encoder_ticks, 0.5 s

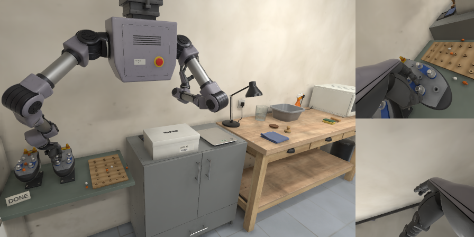R joints -47 18 140 42 64 -153, 237 -423 664, 2 -73 68, 82 40 41, 96, tips 15 -12 123, 26 105 124, 5 106 125, -16 106 122, -40 102 103. L joints -48 45 104 59 -17 -30, 192 442 189, 0 1 -100, -92 39 1, 11, tips 15 -28 125, 22 -65 126, 5 -43 72, -11 -41 64, -27 -38 58. Torso joints 755. Base. Camera -971 302 813, 83 -43 -34, -45 -89 3
1519,2249,3635,2525,2777,313,96,15,-12,123,26,105,124,5,106,125,-16,106,122,-40,102,103,1497,2556,3226,2714,1856,1705,11,15,-28,125,22,-65,126,5,-43,72,-11,-41,64,-27,-38,58,755,0,0,2048

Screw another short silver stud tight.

1520,2247,3635,2523,2776,314,96,15,-12,123,26,105,124,5,106,125,-16,106,122,-40,102,103,1494,2419,3184,2079,1880,2415,12,15,-28,125,22,-65,126,5,-43,73,-12,-40,65,-27,-38,59,755,0,0,2048
